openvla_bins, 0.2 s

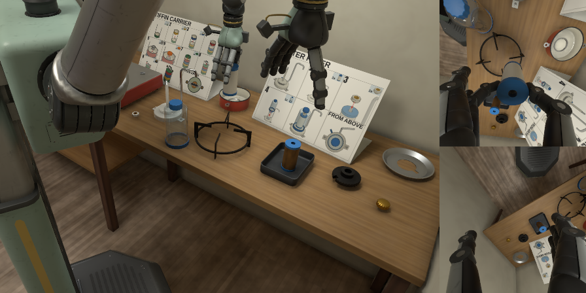R 148 -124 706, -4 80 60, -46 -55 70, 126, tips 0 -75 145, 23 74 147, 0 74 147, -23 74 147. L 36 -256 1185, -2 80 60, 46 -53 72, 38, tips 0 29 144, 23 -78 145, 0 -27 146, -23 -80 145. Base. Camera 1550, 4 -80 -60

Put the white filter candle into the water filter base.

128 128 128 128 128 128 255 128 128 128 128 128 128 128 128 128 128 128 128 128 128 128 128 128 128 47 128 128 128 128 128 128 128 128 128 128 128 128 114 138 147
